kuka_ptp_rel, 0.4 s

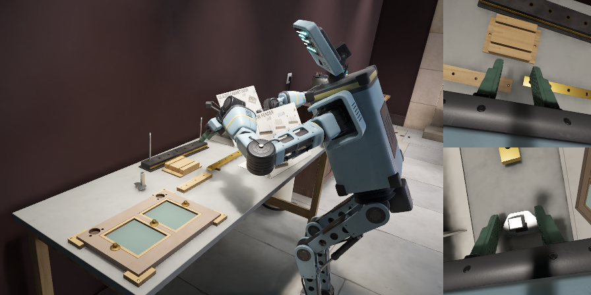R joints 100 56 -86 103 -85 60 -42, 504 -212 38, 5 45 -89, 99 -11 0, 50. L joints 83 59 -46 118 -126 83 43, 565 310 180, 60 -4 -80, -8 -100 -1, 40. Torso joints 392. Base. Camera -127 1575 707, 41 -84 -37, -88 -46 8

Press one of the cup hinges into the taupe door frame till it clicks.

R: PTP_REL {A1 -0.54, A2 -0.13, A3 -0.15, A4 -0.29, A5 -0.27, A6 -0.49, A7 -0.28}
